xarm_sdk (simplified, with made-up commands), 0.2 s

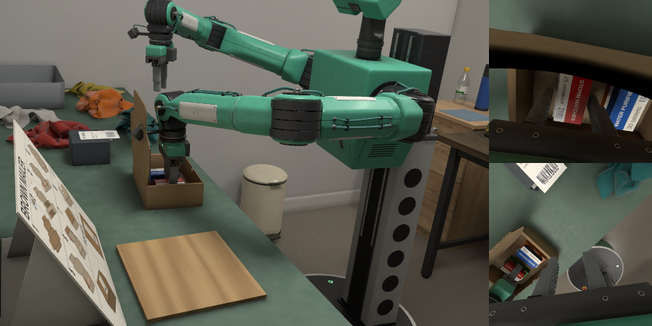R 618 -201 1061, -2 0 -100, -52 -86 1, 36. L 633 58 861, 0 0 -100, 0 -100 0, 52. Base. Camera 899 1267 1395, -34 -87 -35, -94 33 8
right.set_servo_cartesian([618.1, -201.0, 1060.9, 179.6, 0.8, -31.1])
right.set_gripper_position(282)
left.set_servo_cartesian([633.4, 58.2, 861.1, 179.9, 0.1, 0.2])
left.set_gripper_position(400)
base.move(0.0, 0.0, 0.0)

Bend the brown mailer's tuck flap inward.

right.set_servo_cartesian([618.2, -201.1, 1060.8, 179.6, 0.8, -31.1])
left.set_servo_cartesian([633.8, 58.4, 882.1, 179.9, 0.1, 0.2])
